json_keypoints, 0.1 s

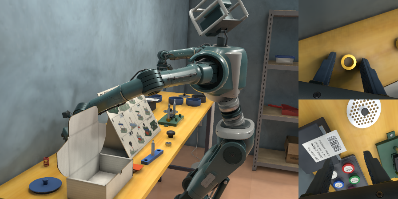R 427 -319 153, 2 15 -99, -99 16 0, 54. L 551 484 17, 39 -23 -89, -52 -85 0, 43. Base. Camera -185 1606 544, 33 -92 -22, -94 -34 3
{"right": {"points": [425.0, -336.8, 272.0, 464.2, -325.2, 153.2, 390.7, -313.4, 153.4]}, "left": {"points": [504.6, 511.7, 123.5, 534.7, 456.7, 16.5, 567.9, 510.6, 16.8]}, "base": [0.0, 0.0, 0.000]}

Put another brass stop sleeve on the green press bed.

{"left": {"points": [503.6, 510.9, 123.6, 544.9, 473.2, 16.7, 557.1, 493.1, 17.0]}, "base": [-0.1, 0.1, 0.000]}
